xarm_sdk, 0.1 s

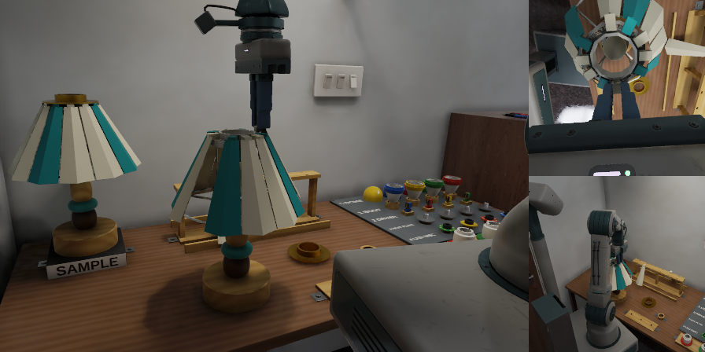R 377 268 1089, 0 -2 -100, 98 22 0, 11. Base. Camera -206 389 1157, 94 -21 -26, -21 -98 2
arm.set_servo_cartesian([377.2, 268.4, 1089.1, -179.9, 1.2, 102.6])
arm.set_gripper_position(85)
base.move(0.0, 0.0, 0.0)

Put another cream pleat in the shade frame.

arm.set_servo_cartesian([377.2, 268.5, 1083.9, -179.9, 1.2, 102.6])
arm.set_gripper_position(65)
